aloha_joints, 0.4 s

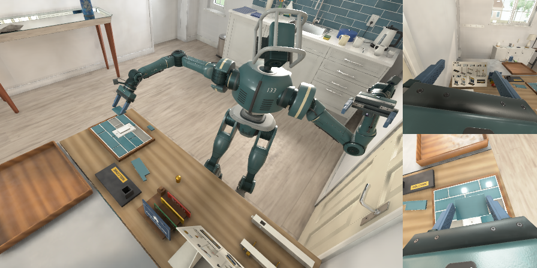R joints 101 105 -106 88 -91 43 -1, 400 -679 171, 64 -18 -75, -28 -96 -1, 72. L joints 20 66 59 129 -85 84 5, 323 380 548, 95 -32 -7, -33 -93 -18, 110. Torso joints 358. Base. Camera 1057 99 936, -66 -26 -70, -45 89 9
[0.347, 1.148, 1.030, 2.255, -1.489, 1.463, 0.085, 1.00, 1.758, 1.840, -1.845, 1.528, -1.589, 0.753, -0.023, 0.66, 0.358, 0.000, 0.000, 0.000]

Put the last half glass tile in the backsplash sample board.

[0.348, 1.150, 1.030, 2.254, -1.488, 1.464, 0.086, 1.00, 1.804, 1.666, -2.196, 1.073, -0.968, 0.567, -0.623, 0.57, 0.358, 0.000, 0.000, 0.000]
